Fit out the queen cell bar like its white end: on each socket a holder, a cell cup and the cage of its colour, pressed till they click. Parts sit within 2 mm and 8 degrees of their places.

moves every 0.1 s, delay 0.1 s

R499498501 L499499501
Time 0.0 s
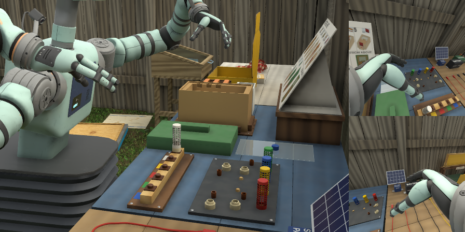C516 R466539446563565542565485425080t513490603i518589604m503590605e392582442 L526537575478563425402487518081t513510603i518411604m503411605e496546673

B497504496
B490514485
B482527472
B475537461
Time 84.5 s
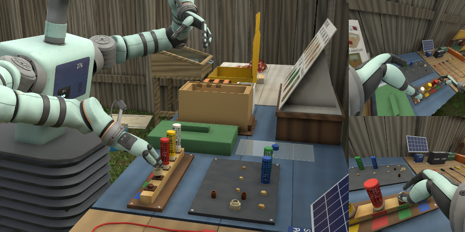C516 R490603503555576535559494420006t513526604i513552605m506537563e393550467 L512537582463563431408487538081t513510603i518411604m503411605e502546684

R498502501
R498505501
R499506501
R500505501
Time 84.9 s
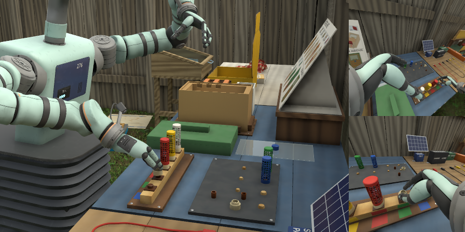C516 R490605503555576535559494420006t513526604i513553605m506537563e393551467 L512537582463563431408487538081t513510603i518411604m503411605e502546684

hold
Rt499504499i500496499m500500499
Rt500506499i501494499m500500497
hold
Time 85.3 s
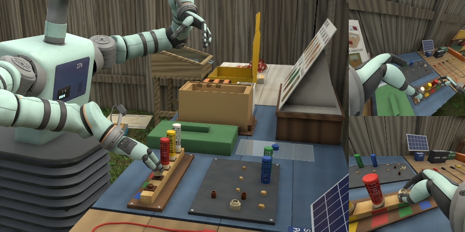C516 R490605503555576535559494420006t514526604i513553605m506537561e393552467 L512537582463563431408487538081t513510603i518411604m503411605e502546684

R499500500m500500497
R499501500t499506498i500494498m500500497
R500502500
hold
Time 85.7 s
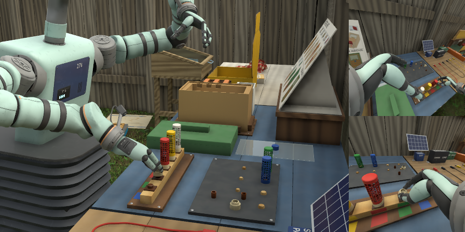C516 R490606503555576535559494420005t514527604i513552605m506537558e393552467 L512537582463563431408487538081t513510603i518411604m503411605e502546684

Rm500500497
hold
hold
R499504500
R499508500
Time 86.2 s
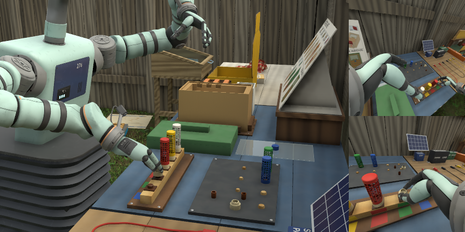C516 R490606503555576535559494420005t514527604i513552605m506537555e393552467 L512537582463563431408487538081t513510603i518411604m503411605e502546684

R499511500
R499512501t496505499m500500499e506504500
R500509501t498506499e505504500
Re504506500
